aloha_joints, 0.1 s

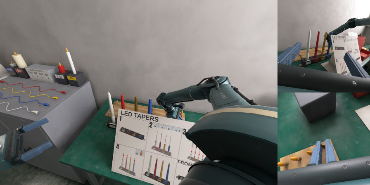R joints 70 65 -110 69 -99 94 163, 292 -569 49, -64 -31 -71, -44 90 0, 10. L joints 80 37 -112 74 23 61 -129, 512 41 260, -5 -100 7, -100 5 -5, 110. Torso joints 415. Base. Head -39 34. Camera 98 -56 612, 64 -52 -56, -63 -78 0
[1.403, 0.638, -1.955, 1.293, 0.405, 1.067, -2.254, 1.00, 1.219, 1.128, -1.918, 1.203, -1.733, 1.641, 2.840, 0.09, 0.415, 0.000, 0.000, 0.000, -0.684, 0.600]

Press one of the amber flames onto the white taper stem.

[1.402, 0.638, -1.955, 1.293, 0.405, 1.067, -2.254, 1.00, 1.257, 1.144, -1.908, 1.235, -1.746, 1.678, 2.828, 0.00, 0.415, 0.000, 0.000, 0.000, -0.683, 0.600]
